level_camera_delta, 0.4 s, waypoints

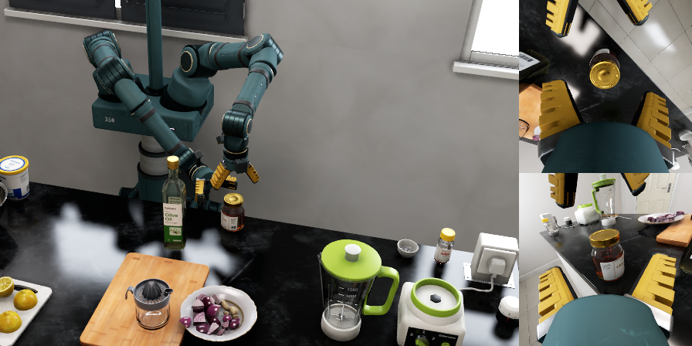R -63 1168 1652, 61 6 -79, -79 0 -61, 87. L -18 1090 1592, 0 100 0, 93 0 36, 81. Camera 1245, 3 55 83, 100 -5 0

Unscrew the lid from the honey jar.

R547518436500500500500 L499561501500500501499
